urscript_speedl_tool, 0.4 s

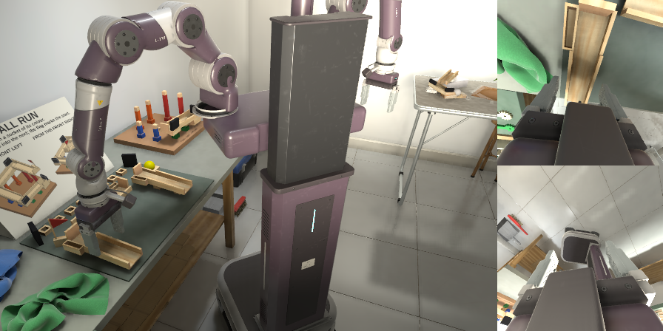R 467 469 1193, 0 100 0, 69 0 -72, 94. L -362 615 652, 0 100 -1, 36 1 93, 78. Base. Camera 690, 0 52 85, 100 0 0

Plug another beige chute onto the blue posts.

speedl(in_tool([0.001, 0.000, 0.000, 0.00, 0.00, 0.00]), a=5) # right
rq_move(0) # right
speedl(in_tool([0.000, 0.002, 0.044, 0.00, 0.00, 0.00]), a=5) # left
rq_move(43) # left
set_base([0.000, 0.000, 0.000])
